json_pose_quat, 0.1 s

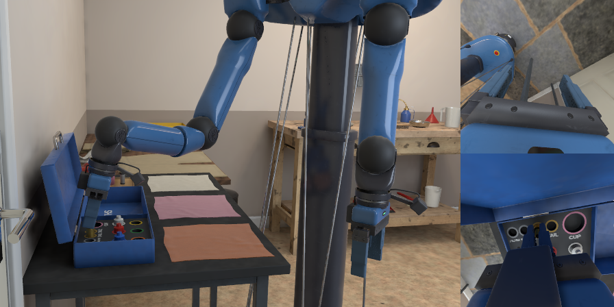R 632 -290 82, 18 -17 -97, -68 -74 0, 11. L 430 320 72, 0 0 -100, 100 0 0, 94. Base. Camera 1352 588 455, -82 -54 -18, -56 83 3
{"right": {"position": [0.632, -0.290, 0.082], "rotation": [0.045, 0.924, -0.361, 0.116], "gripper": 0.011}, "left": {"position": [0.430, 0.320, 0.072], "rotation": [0.000, 0.706, 0.708, 0.000], "gripper": 0.094}, "base": [0.000, 0.000, 0.000]}

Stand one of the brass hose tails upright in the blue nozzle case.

{"right": {"position": [0.633, -0.290, 0.078], "gripper": 0.008}}
